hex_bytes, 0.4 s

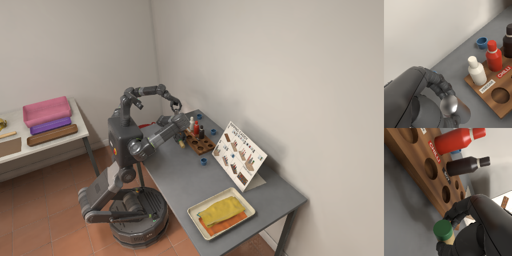R -118 1213 1513, 23 84 -49, 91 0 42, 25, tips 15 27 124, 23 67 125, 6 68 125, -10 41 57, -22 41 51. L -160 1094 1798, 6 98 -17, -95 1 -31, 28, tips 15 -25 124, 24 -67 125, 6 -67 125, -10 -43 56, -22 -42 51. Base. Camera 1281, -1 58 81, 100 2 0

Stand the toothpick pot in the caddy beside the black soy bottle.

74C8A17AE832B0F873E398008008008008008008008008008008008008008008007FD7FC802800800800DD8800800800800800800800800800800800800800800800800800800
